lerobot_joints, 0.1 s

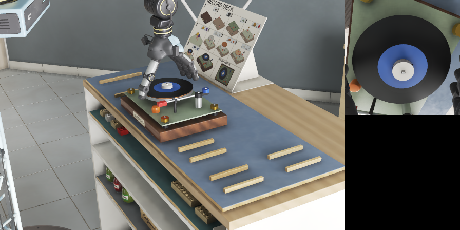R joints -8 50 5 125 -20 4 -10, 552 121 115, 3 5 -100, 75 66 5, 152, tips 0 -106 168, 30 103 170, 0 104 170, -30 103 170. Torso joints 754. Base. Camera 574 -1569 795, 0 91 -42, 100 -1 -4
{"j1.pos": -8.0, "j2.pos": 49.6, "j3.pos": 5.0, "j4.pos": 124.9, "j5.pos": -20.3, "j6.pos": 3.7, "j7.pos": -10.0, "grip.pos": 100, "thumb_x.pos": 0.0, "thumb_y.pos": -106.1, "thumb_z.pos": 167.6, "index_x.pos": 30.3, "index_y.pos": 103.0, "index_z.pos": 169.9, "middle_x.pos": 0.0, "middle_y.pos": 103.8, "middle_z.pos": 170.3, "ring_x.pos": -30.3, "ring_y.pos": 103.2, "ring_z.pos": 169.9, "t1.pos": 753.6, "forward.pos": 0.0, "left.pos": 0.0, "turn_left.pos": 0.0}

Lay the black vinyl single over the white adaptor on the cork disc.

{"j1.pos": -7.8, "j2.pos": 49.0, "j3.pos": 5.2, "j4.pos": 125.1, "j5.pos": -20.3, "j6.pos": 4.1, "j7.pos": -10.0, "grip.pos": 100, "thumb_x.pos": 0.0, "thumb_y.pos": -105.9, "thumb_z.pos": 167.5, "index_x.pos": 30.3, "index_y.pos": 103.2, "index_z.pos": 170.2, "middle_x.pos": 0.0, "middle_y.pos": 103.4, "middle_z.pos": 170.5, "ring_x.pos": -30.3, "ring_y.pos": 103.3, "ring_z.pos": 170.1, "t1.pos": 753.7, "forward.pos": 0.1, "left.pos": 0.0, "turn_left.pos": 0.0}
